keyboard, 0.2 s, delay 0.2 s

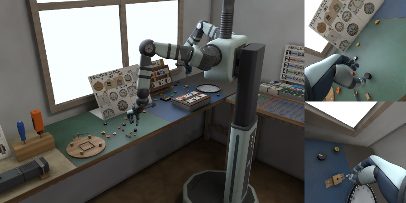R 273 704 2119, -1 100 0, 30 0 95, 0, tips 13 31 105, 13 47 106, 5 37 60, -8 34 53. L -121 746 1398, 0 100 0, 67 0 -74, 32, tips 13 -17 105, 20 -62 106, 5 -62 105, -8 -34 55. Base. Camera 800, -1 40 92, 100 2 0

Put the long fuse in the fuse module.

R> r1 s1 L> x1
